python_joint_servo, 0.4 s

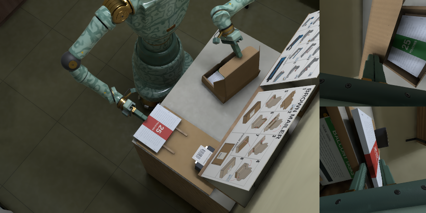R joints 14 75 -63 97 -86 -53 89, 445 -403 30, 95 28 -12, 12 3 99, 29. L joints 87 34 -83 122 72 -113 31, 534 109 232, 74 1 -67, -67 -1 -74, 0. Torso joints 333. Base. Camera 1003 -632 1725, -31 18 -93, 61 79 -5
right.servo_j([0.236, 1.306, -1.102, 1.695, -1.508, -0.919, 1.556])
right.gripper.move(0.029)
left.servo_j([1.514, 0.591, -1.445, 2.124, 1.265, -1.967, 0.543])
left.gripper.move(0.000)
torso.move(0.333)
base.move(0.000, 0.000, 0.000)

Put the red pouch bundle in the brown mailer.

right.servo_j([0.254, 1.262, -1.096, 1.646, -1.542, -0.926, 1.587])
right.gripper.move(0.013)
left.servo_j([1.449, 0.947, -1.381, 2.283, 1.197, -1.670, 0.150])
left.gripper.move(0.040)
